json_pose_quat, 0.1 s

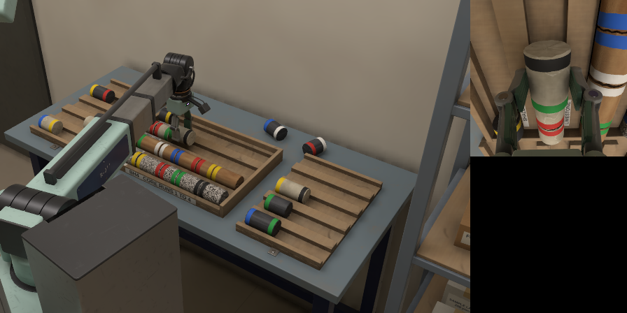R 283 -631 39, 0 0 -100, -12 99 0, 47. Base. Camera -827 426 1082, 52 -61 -60, -76 -65 1
{"arm": {"position": [0.283, -0.631, 0.039], "rotation": [0.002, 0.058, -0.998, 0.001], "gripper": 0.047}, "base": [0.000, 0.000, 0.000]}

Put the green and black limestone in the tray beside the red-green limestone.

{"arm": {"position": [0.286, -0.630, 0.022], "gripper": 0.035}}
